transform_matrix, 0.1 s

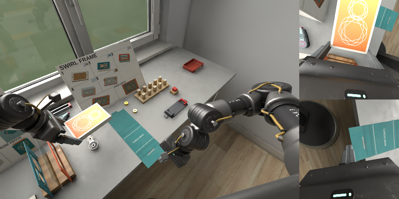R 328 -118 25, 9 44 -89, 82 48 32, 0. L 451 211 175, 21 -31 -93, -83 -55 0, 104. Base. Camera 127 -18 641, 66 -15 -74, -22 -97 0
right matrix: -0.564 0.821 0.087 0.328 0.760 0.476 0.442 -0.118 0.322 0.315 -0.893 0.025; gripper: 0.000
left matrix: 0.513 -0.833 0.207 0.451 -0.775 -0.553 -0.306 0.211 0.369 -0.004 -0.929 0.175; gripper: 0.104
base: 0.000 0.000 0.000

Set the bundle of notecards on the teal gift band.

right matrix: -0.562 0.823 0.080 0.323 0.761 0.477 0.439 -0.122 0.323 0.308 -0.895 0.025
left matrix: 0.497 -0.842 0.208 0.445 -0.779 -0.539 -0.320 0.162 0.382 -0.003 -0.924 0.141; gripper: 0.092
